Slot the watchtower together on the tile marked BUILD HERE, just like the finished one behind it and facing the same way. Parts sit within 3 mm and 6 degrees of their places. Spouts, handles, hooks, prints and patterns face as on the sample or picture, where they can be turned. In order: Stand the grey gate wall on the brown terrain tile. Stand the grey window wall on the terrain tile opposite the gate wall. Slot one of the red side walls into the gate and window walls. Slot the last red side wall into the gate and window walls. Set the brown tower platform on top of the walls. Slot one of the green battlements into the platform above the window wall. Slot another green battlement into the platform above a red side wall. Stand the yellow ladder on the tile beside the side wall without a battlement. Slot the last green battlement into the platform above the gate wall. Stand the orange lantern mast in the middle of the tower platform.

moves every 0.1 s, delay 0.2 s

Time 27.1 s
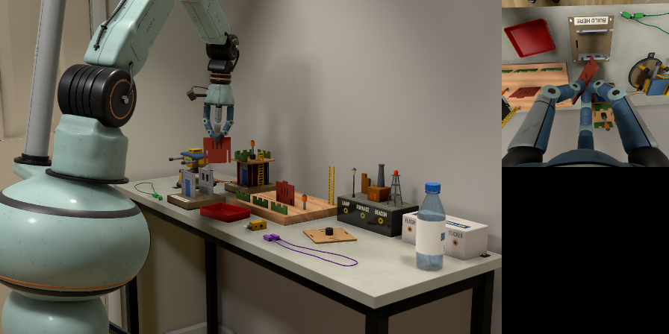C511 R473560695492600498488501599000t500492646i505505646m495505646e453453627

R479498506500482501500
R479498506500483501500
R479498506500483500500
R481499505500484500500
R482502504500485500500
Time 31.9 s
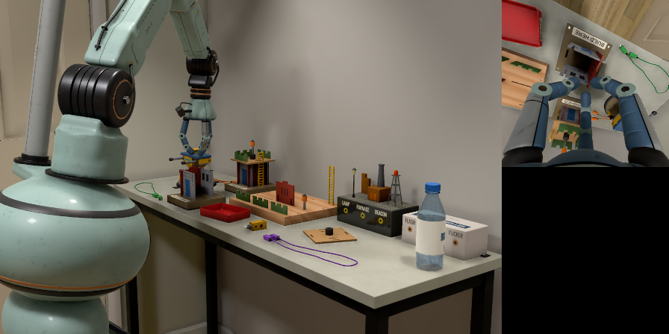C511 R465570695493600496460501592020t500482646i515509647m485509647e452456631

R527503486500518499500
R528503486500519499500
R527503487500519499500
R527503487499518499500
R526503486499518499500
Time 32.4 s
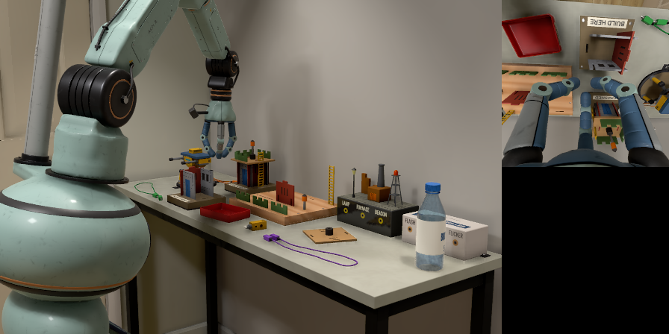C511 R479572688494600498494502600020t500482646i515509647m485509647e458455626

R527503486500518498500
R527503486500518498500
R527503486500518499500
R527503487500518499500
R527503487499519499500
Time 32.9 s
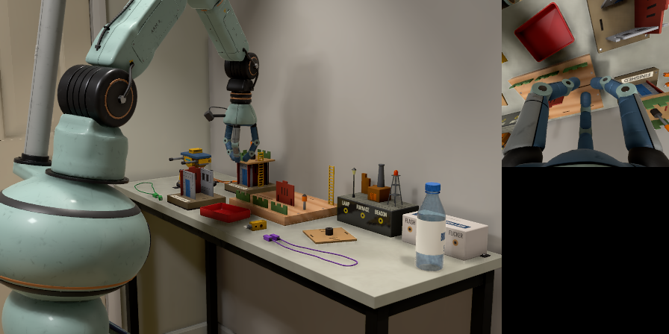C511 R494573680496600499528502596020t500482646i515509647m485509647e463456623

R527503486499519498500
R527503486500518498500
R527502487500518499500
R527502487500518499500
R526503487500518498500
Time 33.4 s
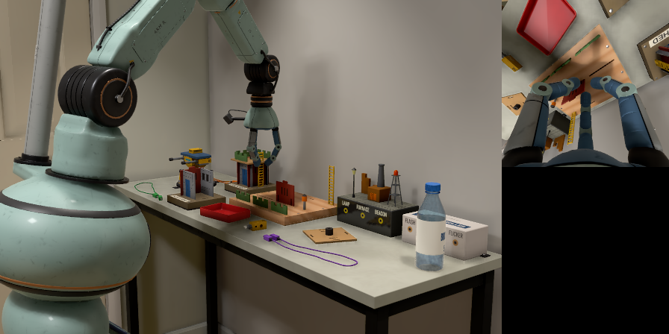C511 R508575673498600500560502580020t500482646i515509647m485509647e469458620

R525504487500517498500
R521505489499514499500
R514509493499509500500
R506512497500504500500
R502508499
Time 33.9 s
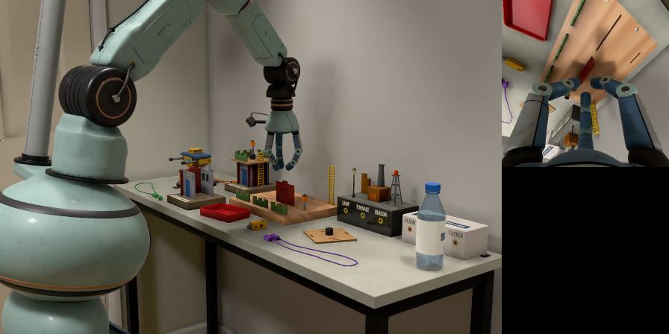C511 R521577666499600499581501559020t500482646i515509647m485509647e475461619

R500503500500500499500
hold
hold
R500503500
R501507500
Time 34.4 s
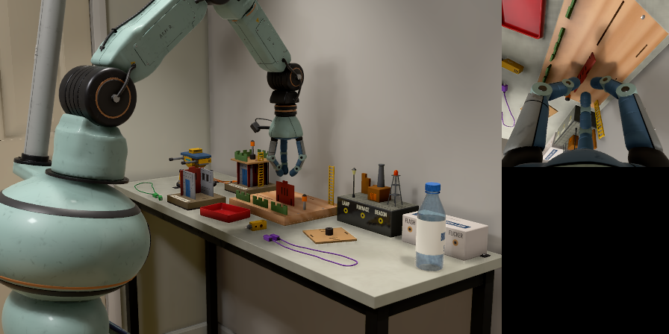C511 R522580666500600499582500557020t500482646i515509647m485509647e476462619

R501511500
R500514500t500504500i496497500m504497500
R499514500
R499511500t500504500i496497500m504497500
R499506499t500504501i495497500m505497500
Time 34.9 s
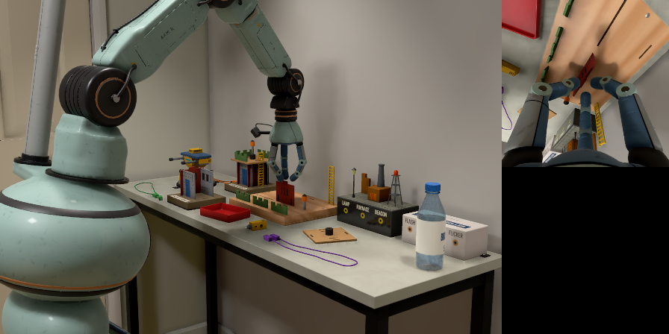C511 R522585666500600499582501557016t500484646i514508647m486508647e477465621

Rt500504501i495498500m505497500
R500500500t500505500i495497500m505497500
Rt500501499i495497499m505497499
Rt500507496i493495495m508495495
Rt500519489i478487483m522486483
